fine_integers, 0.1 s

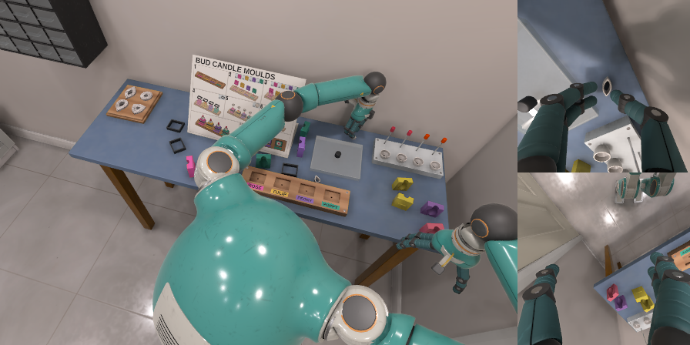R 332 -280 211, 0 0 -100, 0 100 0, 126, tips 0 -75 146, 12 74 147, -12 74 147. L 686 168 44, 1 0 -100, 100 -1 1, 18, tips 0 18 145, 12 -17 147, -12 -17 147. Base. Camera -136 -160 929, 39 40 -83, 75 -67 3
33236,-27951,21115,1,31401,3,12610,0,-7490,14558,1152,7364,14673,-1151,7364,14673,68620,16803,4380,22255,22037,94,1826,0,1817,14537,1152,-1727,14651,-1152,-1710,14652,0,0,0

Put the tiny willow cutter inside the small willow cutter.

33225,-27943,21088,1,31403,3,12610,0,-7487,14560,1152,7360,14675,-1151,7360,14675,69190,16925,3580,22541,21743,92,1866,0,1844,14546,1151,-1762,14663,-1152,-1708,14692,3,4,0
